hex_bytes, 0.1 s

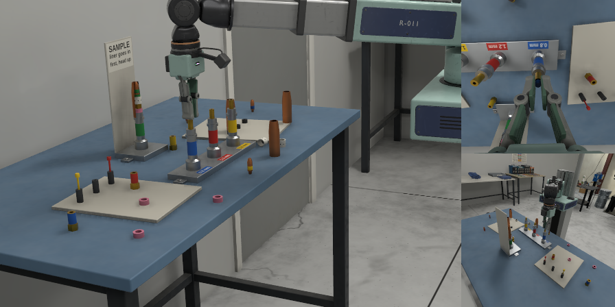R -110 398 1629, 0 100 0, -45 0 -89, 8. Camera 1388, -1 29 96, 100 5 0

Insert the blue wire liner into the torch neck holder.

800800800800800800FF7
